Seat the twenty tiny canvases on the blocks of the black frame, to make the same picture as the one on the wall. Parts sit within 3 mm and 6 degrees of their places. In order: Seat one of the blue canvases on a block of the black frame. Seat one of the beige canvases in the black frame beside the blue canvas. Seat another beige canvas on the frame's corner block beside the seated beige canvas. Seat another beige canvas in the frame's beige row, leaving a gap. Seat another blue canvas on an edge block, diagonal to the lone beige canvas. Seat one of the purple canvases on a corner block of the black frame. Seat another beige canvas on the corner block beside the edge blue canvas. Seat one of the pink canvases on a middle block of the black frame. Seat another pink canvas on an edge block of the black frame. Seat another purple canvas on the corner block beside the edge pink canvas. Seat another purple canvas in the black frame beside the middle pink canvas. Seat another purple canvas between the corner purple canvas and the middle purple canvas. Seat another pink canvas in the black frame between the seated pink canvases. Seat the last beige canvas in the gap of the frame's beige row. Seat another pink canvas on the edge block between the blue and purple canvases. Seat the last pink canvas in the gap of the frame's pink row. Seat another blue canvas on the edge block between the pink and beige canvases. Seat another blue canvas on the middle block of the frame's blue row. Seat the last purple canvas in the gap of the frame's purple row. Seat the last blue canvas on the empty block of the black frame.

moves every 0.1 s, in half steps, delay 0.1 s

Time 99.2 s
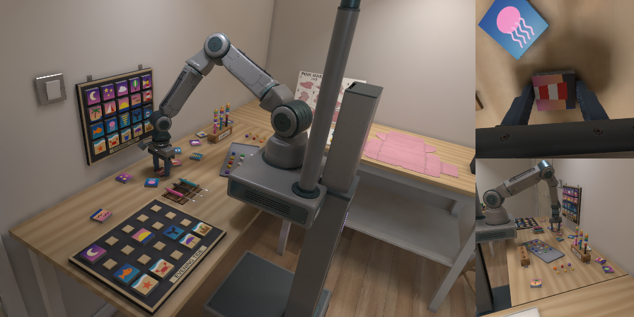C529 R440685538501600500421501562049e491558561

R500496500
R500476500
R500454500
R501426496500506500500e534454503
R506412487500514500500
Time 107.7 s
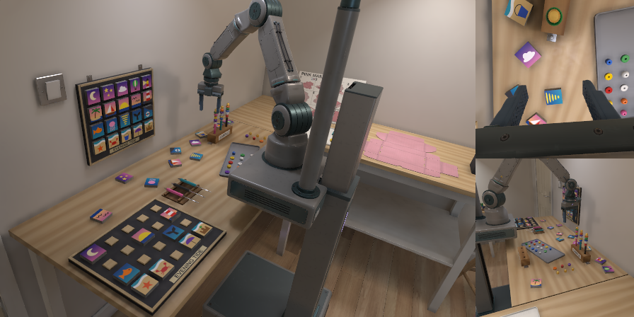C529 R483637609500600500597500475070e529523557

R519484629500494500500
R519488629501494498500
R520490630503494500500
R519496629502492501500
R519508626502494501500
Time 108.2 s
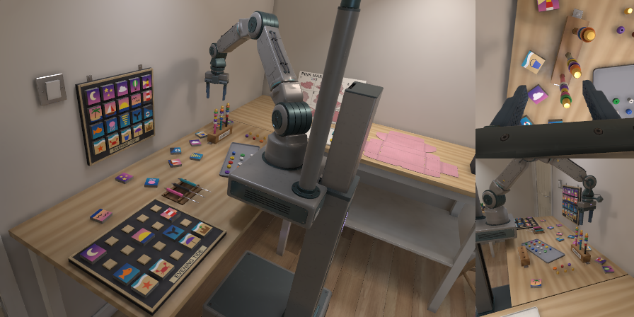C529 R488633643500600500598500481070e530537574

R516546605500496500500
R511586580503496500500
R507614556503496500500
R505622541
R502622528
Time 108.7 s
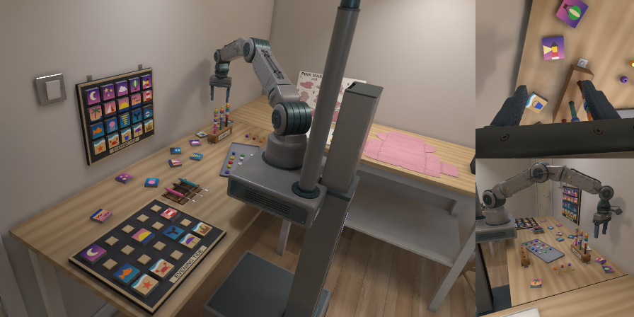C529 R492648667500600499599500486070e528564591

R502614520
R501596511
R500574506
R499548502
R500526500500498500500
